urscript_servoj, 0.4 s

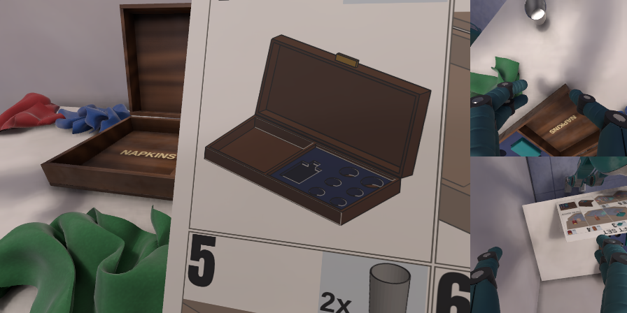R joints 11 146 13 79 -34 109 98, 310 -393 476, 0 0 -100, 0 100 0, 126, tips 0 -75 146, 12 74 147, -12 74 147. L joints 79 103 -70 130 -78 80 97, 321 357 136, 0 0 -100, 61 79 0, 58, tips 0 38 145, 12 -37 146, -12 -37 146. Torso joints 482. Base. Head 17 29. Camera 195 27 204, 84 26 -48, 30 -96 0
servoj([0.1994, 2.5551, 0.2272, 1.3783, -0.5963, 1.9007, 1.7125]) # right
rq_move(0) # right
set_thumb([0.000, -0.075, 0.146]) # right
set_index([0.012, 0.074, 0.147]) # right
set_middle([-0.012, 0.074, 0.147]) # right
servoj([1.3860, 1.8059, -1.2227, 2.2615, -1.3605, 1.3930, 1.6890]) # left
rq_move(138) # left
set_thumb([0.000, 0.038, 0.145]) # left
set_index([0.012, -0.037, 0.146]) # left
set_middle([-0.012, -0.037, 0.146]) # left
set_torso([0.482])
set_base([0.000, 0.000, 0.0000])
set_head([0.3011, 0.4980])

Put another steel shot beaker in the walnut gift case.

servoj([1.2948, 2.1402, -1.2795, 2.3517, -1.3088, 1.2685, 1.4199]) # left
rq_move(137) # left
set_thumb([0.000, 0.039, 0.145]) # left
set_head([0.2990, 0.4970])
